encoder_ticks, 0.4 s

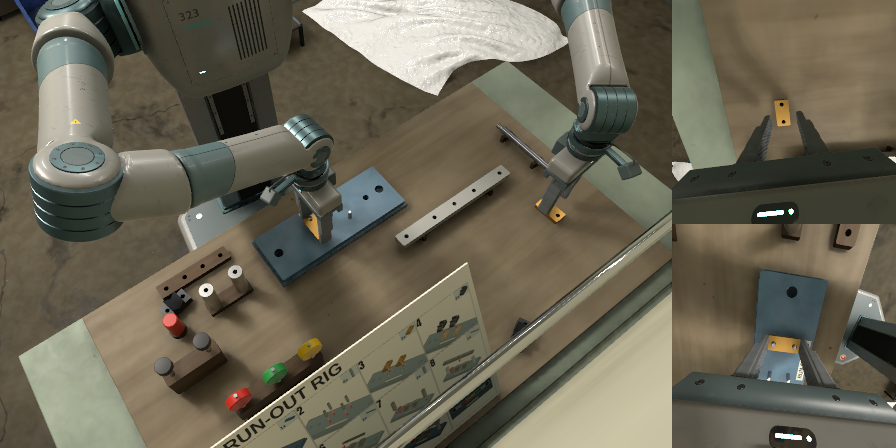R joints 105 11 -113 119 -86 66 5, 450 14 49, 0 -1 -100, -99 -16 0, 55. L joints 90 60 -94 90 90 -85 -136, 626 456 59, 0 -1 -100, 24 -97 0, 46. Torso joints 633. Base. Camera 959 -162 977, -46 20 -87, 45 89 -4
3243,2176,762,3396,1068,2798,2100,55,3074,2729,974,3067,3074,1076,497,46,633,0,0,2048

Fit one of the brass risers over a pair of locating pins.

3237,2175,758,3394,1061,2796,2101,46,3073,2728,974,3065,3074,1076,496,46,633,0,0,2048
